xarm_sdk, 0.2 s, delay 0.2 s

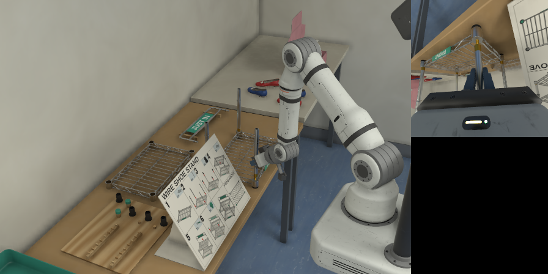R 562 -204 121, 71 -29 -64, 38 93 0, 15. Base. Camera -208 1218 1196, 50 -70 -51, -83 -56 -3
arm.set_servo_cartesian([561.7, -204.3, 121.1, 179.9, 50.4, 157.8])
arm.set_gripper_position(119)
base.move(0.0, 0.0, 0.0)

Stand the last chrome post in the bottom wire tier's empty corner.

arm.set_servo_cartesian([562.3, -204.6, 113.5, 179.9, 50.4, 157.7])
arm.set_gripper_position(0)
